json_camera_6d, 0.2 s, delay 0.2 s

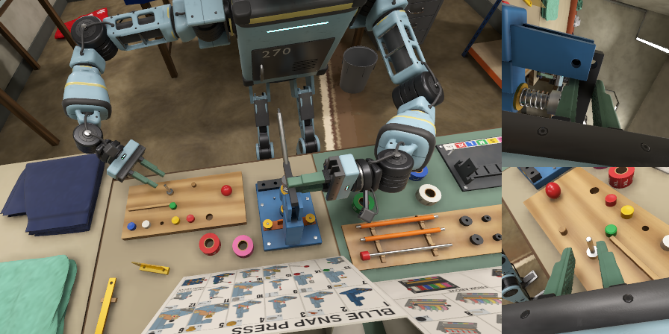R -275 35 783, 80 54 25, -39 80 -46, 29. L 89 39 563, -99 15 2, -10 -53 -84, 18. Base. Camera 734, -9 -53 -84
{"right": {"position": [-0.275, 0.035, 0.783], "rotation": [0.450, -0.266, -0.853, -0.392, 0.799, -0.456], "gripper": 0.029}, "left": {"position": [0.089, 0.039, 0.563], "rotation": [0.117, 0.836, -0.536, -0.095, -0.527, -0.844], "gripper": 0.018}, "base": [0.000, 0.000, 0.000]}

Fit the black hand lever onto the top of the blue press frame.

{"right": {"position": [-0.275, 0.040, 0.791], "rotation": [0.453, -0.257, -0.853, -0.395, 0.800, -0.451], "gripper": 0.029}, "left": {"position": [0.088, 0.039, 0.563], "rotation": [0.116, 0.839, -0.532, -0.094, -0.524, -0.847], "gripper": 0.010}, "base": [0.000, 0.000, 0.000]}
